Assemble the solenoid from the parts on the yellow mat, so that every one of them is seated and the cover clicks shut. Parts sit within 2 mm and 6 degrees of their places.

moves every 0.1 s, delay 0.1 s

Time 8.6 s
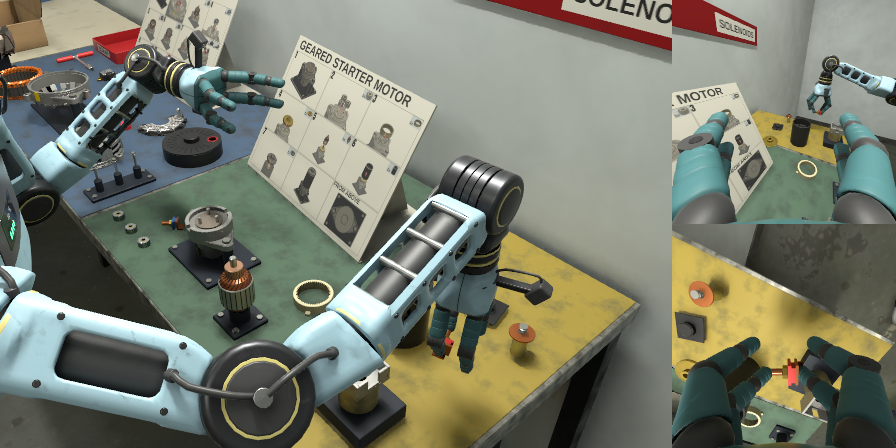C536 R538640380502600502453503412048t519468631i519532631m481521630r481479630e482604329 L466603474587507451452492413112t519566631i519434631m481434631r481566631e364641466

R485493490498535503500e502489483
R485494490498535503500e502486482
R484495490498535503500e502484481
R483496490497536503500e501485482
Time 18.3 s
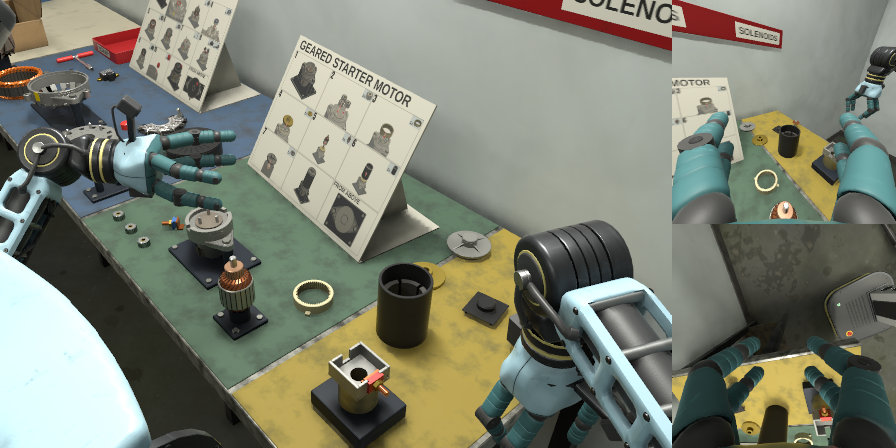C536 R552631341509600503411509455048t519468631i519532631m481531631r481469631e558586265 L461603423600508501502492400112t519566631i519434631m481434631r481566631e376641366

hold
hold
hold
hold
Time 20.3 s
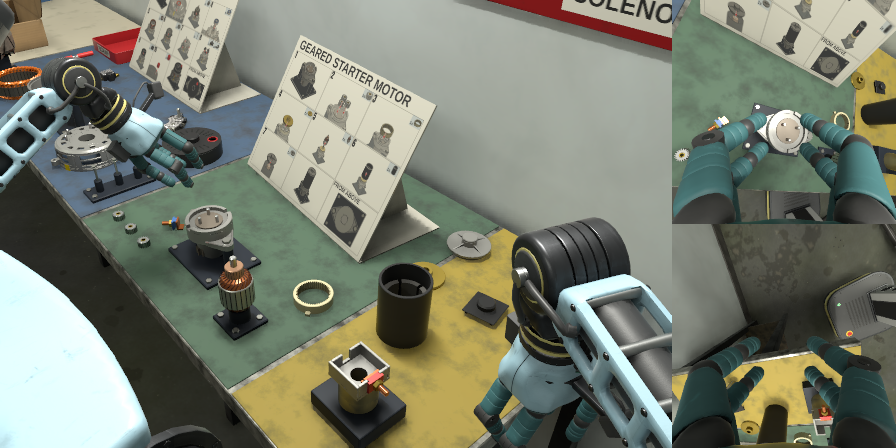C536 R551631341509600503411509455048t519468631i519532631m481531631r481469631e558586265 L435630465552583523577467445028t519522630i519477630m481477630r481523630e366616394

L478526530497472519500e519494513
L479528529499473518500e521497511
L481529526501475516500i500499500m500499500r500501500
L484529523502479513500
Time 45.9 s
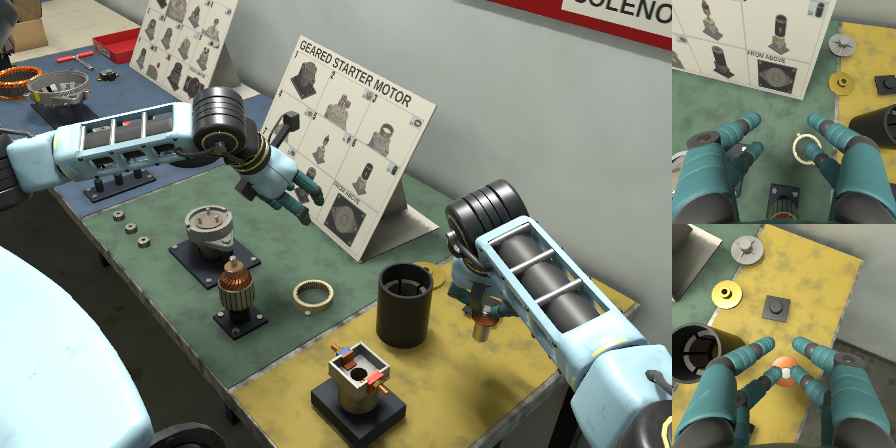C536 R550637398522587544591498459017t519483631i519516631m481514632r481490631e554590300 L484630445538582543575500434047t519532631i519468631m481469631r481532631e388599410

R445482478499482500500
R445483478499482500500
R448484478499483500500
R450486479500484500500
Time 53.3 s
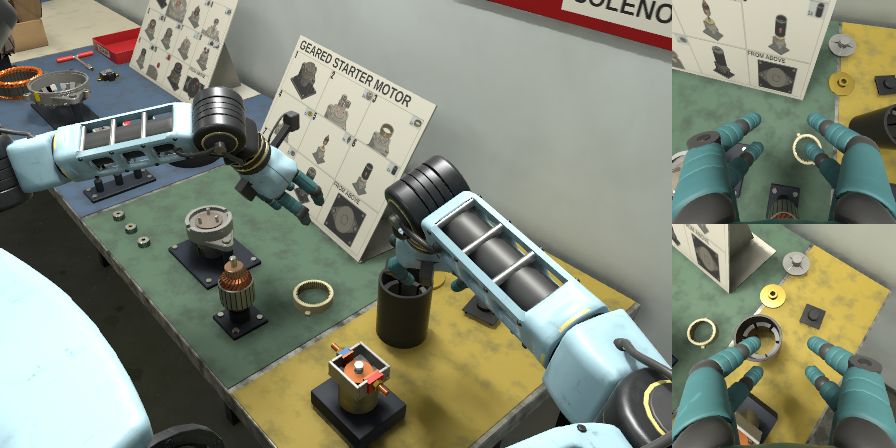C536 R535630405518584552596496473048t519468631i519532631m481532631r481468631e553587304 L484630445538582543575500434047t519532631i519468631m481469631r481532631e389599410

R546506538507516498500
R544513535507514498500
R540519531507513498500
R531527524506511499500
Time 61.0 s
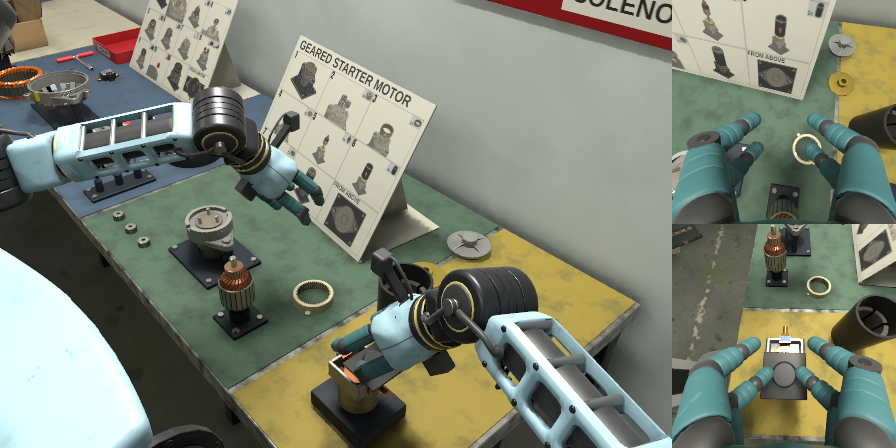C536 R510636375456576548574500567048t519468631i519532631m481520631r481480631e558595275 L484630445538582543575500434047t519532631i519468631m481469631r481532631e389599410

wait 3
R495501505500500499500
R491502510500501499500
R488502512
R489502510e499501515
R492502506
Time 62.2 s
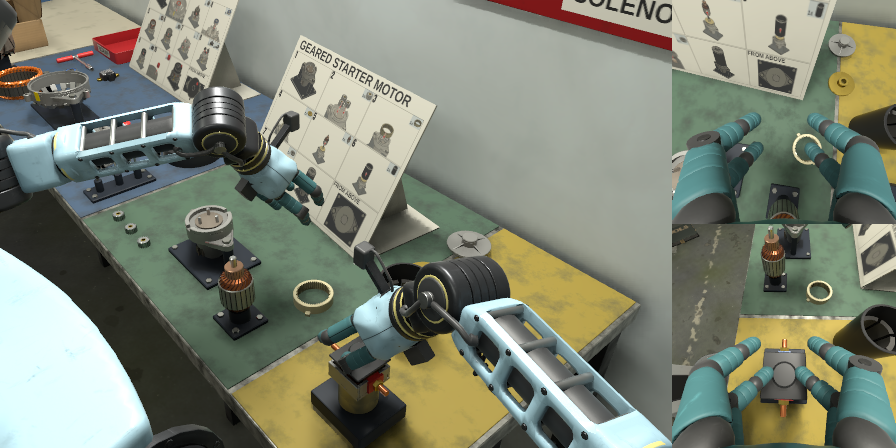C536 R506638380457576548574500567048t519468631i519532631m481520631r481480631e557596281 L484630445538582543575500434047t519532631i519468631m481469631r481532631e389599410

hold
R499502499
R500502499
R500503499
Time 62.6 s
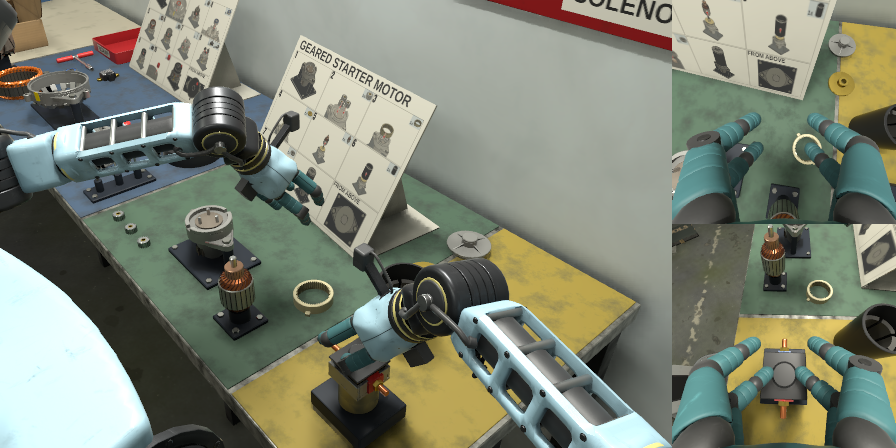C536 R506638380457576548574500567048t519468631i519532631m481520631r481480631e557596281 L484630445538582543575500434047t519532631i519468631m481469631r481532631e389599410

hold
R499502499
hold
hold
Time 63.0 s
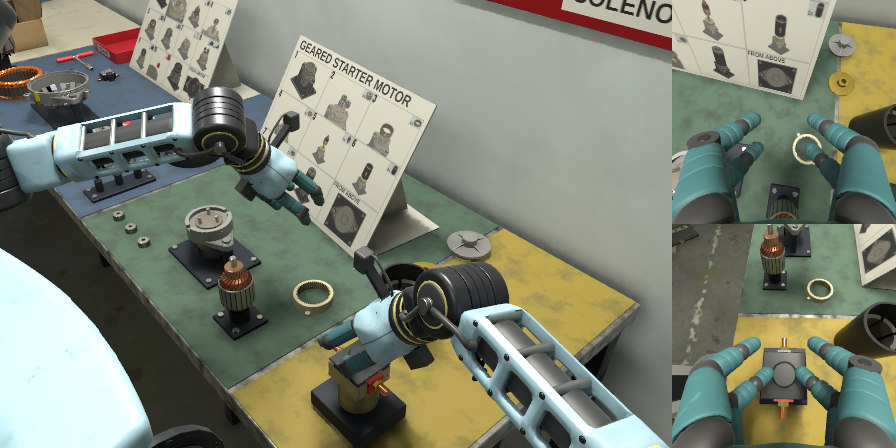C536 R506639380457576548574500567048t519468631i519532631m481520631r481480631e557597281 L484630445538582543575500434047t519532631i519468631m481469631r481532631e389599410

hold
R499501499
R499503499
R499504499
R500505499
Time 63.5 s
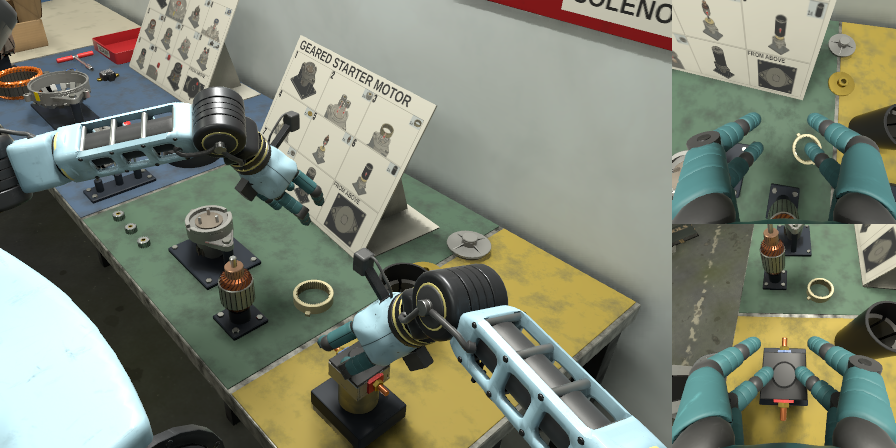C536 R506640380457576549574500567048t519468631i519532631m481520631r481480630e557597281 L484630445538582543575500434047t519532631i519468631m481469631r481532631e389599410

R500505499
R500505499
hold
hold
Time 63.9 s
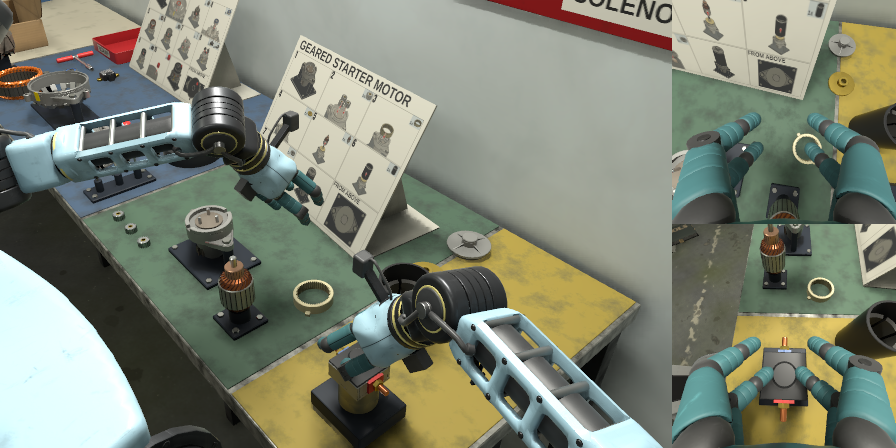C536 R506640380457576549574499567048t519468631i519532631m481520630r481481630e557597281 L484630444538582543575500434047t519532631i519468631m481469631r481532631e389599410

R500502499
R500500499
R500498499
R500496499
hold
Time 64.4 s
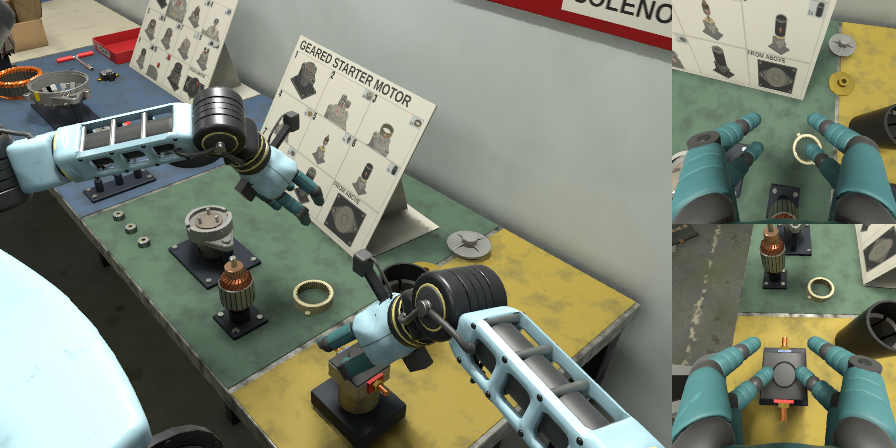C536 R506640380457576548574500567048t519468631i519532631m481520630r481480630e557597281 L484631445538582543575500434047t519532631i519468631m481469631r481532631e389599410

hold
hold
Rm500511500r500489500
hold
Rm500511499r500490499
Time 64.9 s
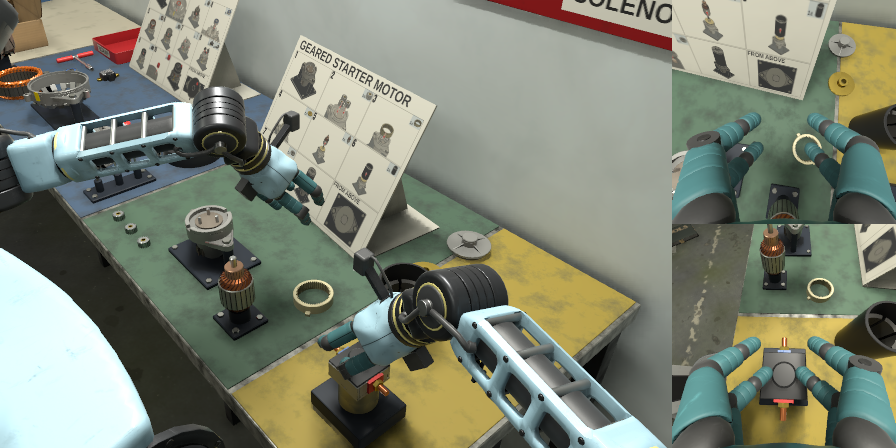C536 R506640380457576549574500567048t519468631i519532631m481523630r481477630e557597281 L484630445538582543575500434047t519532631i519468631m481469631r481532631e389599410

Rm500507500r500493500
Rm500501500r500499500
Rm500498501r500501501
Rr500502501
Rr500502501
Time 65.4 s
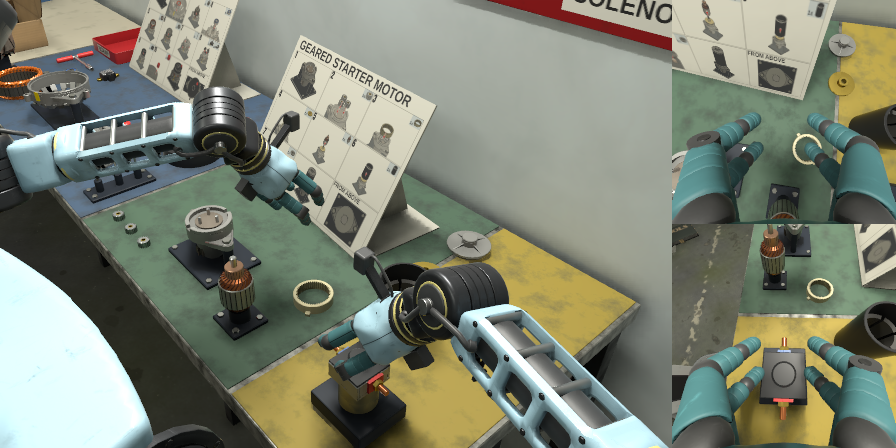C536 R506639380457576548574500567048t519468631i519532631m481530631r481470631e557597281 L484630445538582543575500434047t519532631i519468631m481469631r481532631e389599410

hold
Rr500501500
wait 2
R499490499
R499479498
R500471494
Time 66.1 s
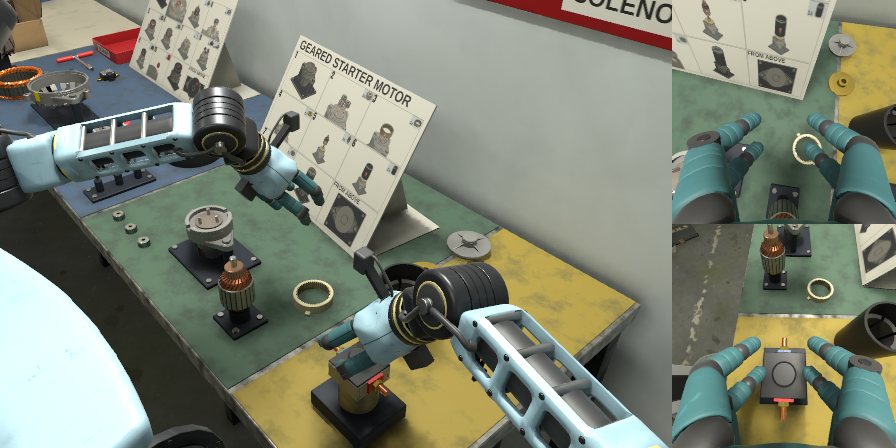C536 R506639380457576548574500567048t519468631i519532631m481529631r481472631e557597281 L484630445538582543575500434047t519532631i519468631m481469631r481532631e389599410

R501468489
R501467481
R502467474
R503470469
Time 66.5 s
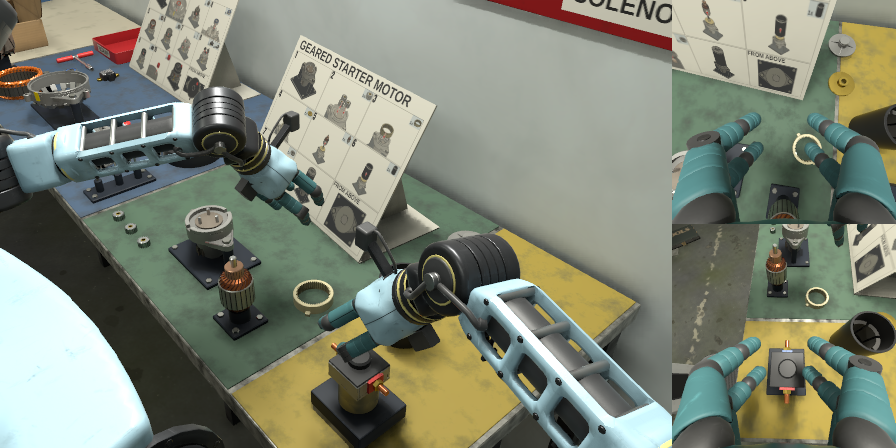C536 R506628376457576549575499567048t519468631i519532631m481529631r481472631e558592278 L484630445538582543575500434047t519532631i519468631m481469631r481532631e389599410

R503473468
R503476470
R502480472
R502484475
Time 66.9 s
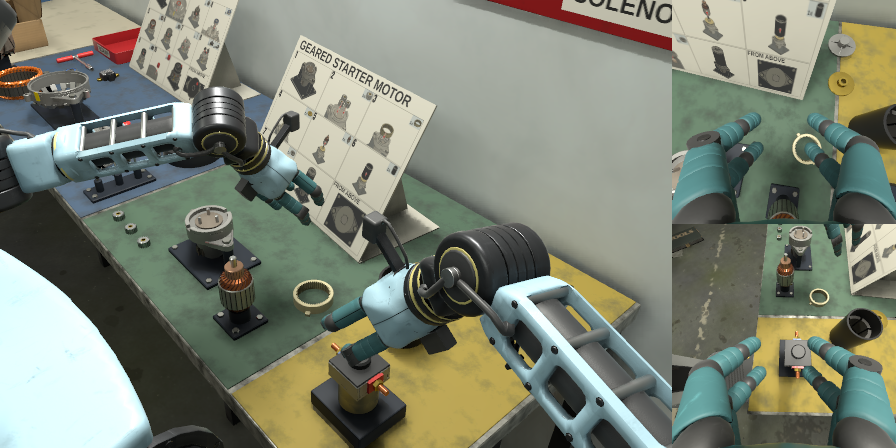C536 R508617365457576549575499566048t519468631i519532631m481529631r481472631e559587268 L484630444538582543575500434047t519532631i519468631m481469631r481532631e389599410

R501487479
R500491487
R500496494
hold
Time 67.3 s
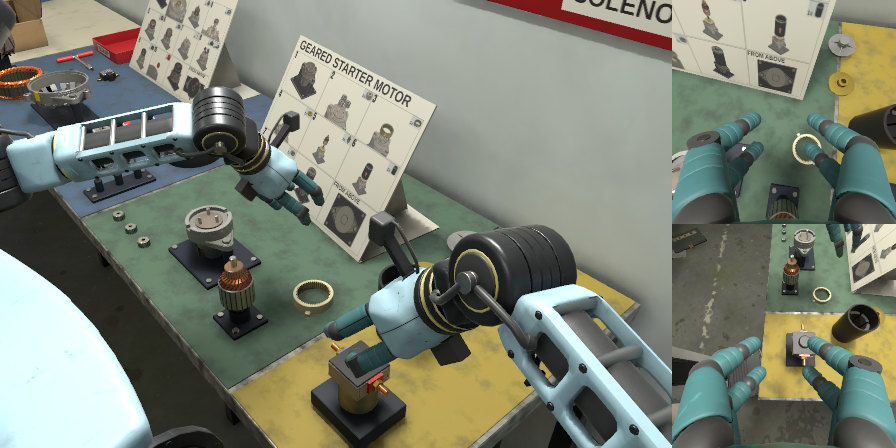C536 R509612358457576549575499567048t519468631i519532631m481529631r481472631e558584260 L484630444538582543575500434047t519532631i519468631m481469631r481532631e389599410

hold
R499499499
hold
hold
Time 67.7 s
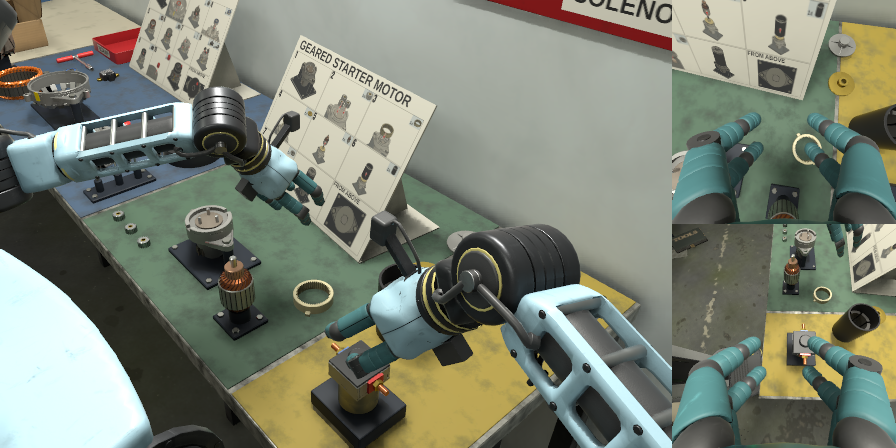C536 R509612358457576548574500567048t519468631i519532631m481529631r481472631e558584260 L484630445538582543575500434047t519532631i519468631m481469631r481532631e389599410

hold
hold
hold
hold
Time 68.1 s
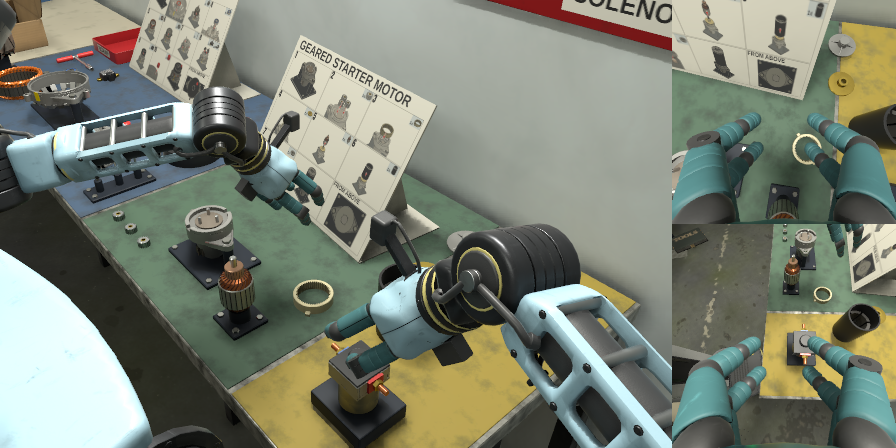C536 R509612357457576548574500567048t519468631i519532631m481529631r481472631e558584260 L484630445538582543575500434047t519532631i519468631m481469631r481532631e389599410

hold
hold
hold
hold
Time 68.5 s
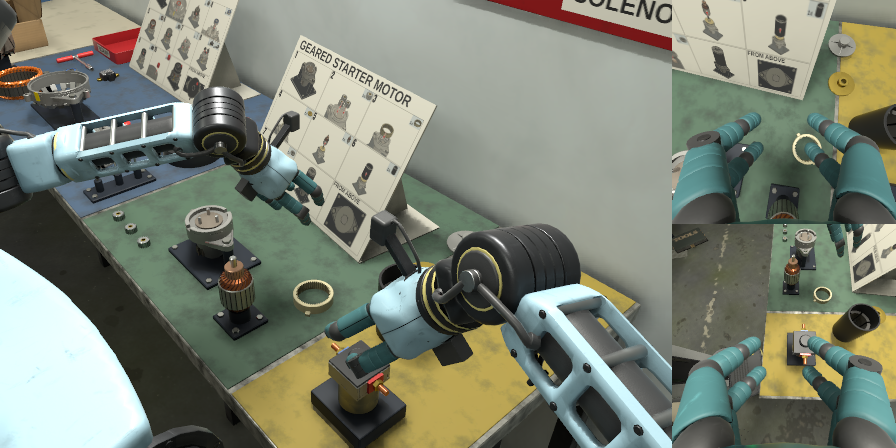C536 R509612357457576548574500567048t519468631i519532631m481529631r481472631e557584260 L484630445538582543575500434047t519532631i519468631m481469631r481532631e389599410

done
